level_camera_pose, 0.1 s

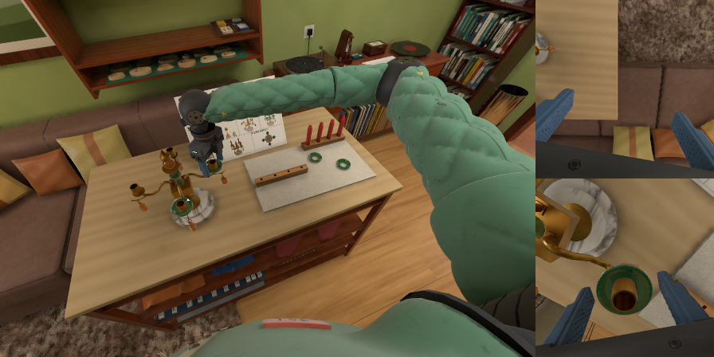R -195 513 479, -3 100 -1, 38 2 93, 72. L -718 146 288, 0 100 0, -99 0 -16, 110. Base. Head -9 50. Camera 702, -3 78 63, 100 3 0
R451628370497600499538502593072 L320536322500600500401500484110 B500500500 E500500

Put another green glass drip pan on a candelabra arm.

R452623370 L320536322500600500401500483110
